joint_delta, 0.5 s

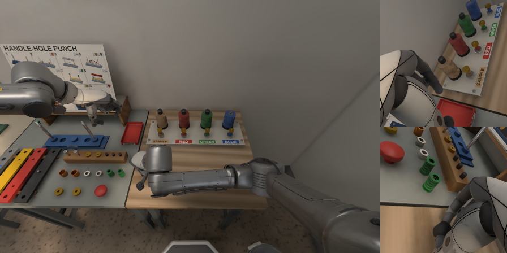R joints 43 10 -78 109 18 -74 46, 430 192 25, 0 0 -100, 58 81 0, 8, tips 17 33 122, 18 68 123, 7 47 69, -11 45 61. L joints 85 92 -99 131 78 -30 18, 548 301 222, 0 0 -100, -71 71 0, 24, tips 15 -23 122, 17 -79 124, 7 -47 80, -11 -43 71. Torso joints 751. Base. Head 0 48. Camera 134 3 648, 67 0 -74, 0 -100 0

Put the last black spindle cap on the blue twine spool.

R544609581597610478460492t500507498i501493498m500500499r500502499 L499500500500498501501501t500501500i500500500m500500500r500500500 B500500500
